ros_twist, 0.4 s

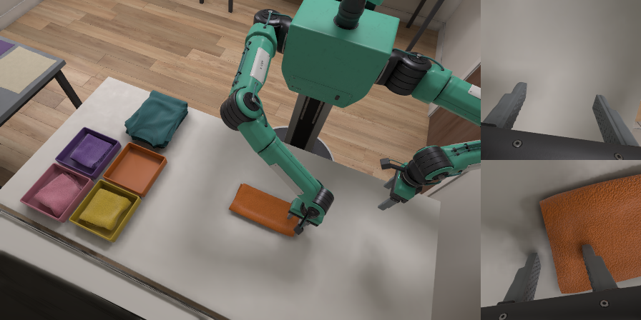R 557 104 19, 1 -13 -99, -2 -99 13, 50. L 435 327 203, 8 -10 -99, -99 9 -9, 79. Base. Camera 973 9 1049, -47 -17 -86, -40 92 4

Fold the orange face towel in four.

right_twist: {linear: {x: -0.001, y: -0.015, z: 0.029}, angular: {x: 0.07, y: 0.00, z: 0.00}}
right_gripper: {position: 0.043}
left_twist: {linear: {x: 0.000, y: 0.000, z: 0.000}, angular: {x: 0.00, y: 0.00, z: 0.00}}
left_gripper: {position: 0.079}
cmd_vel: {linear: {x: 0.000, y: 0.000}, angular: {z: 0.000}}
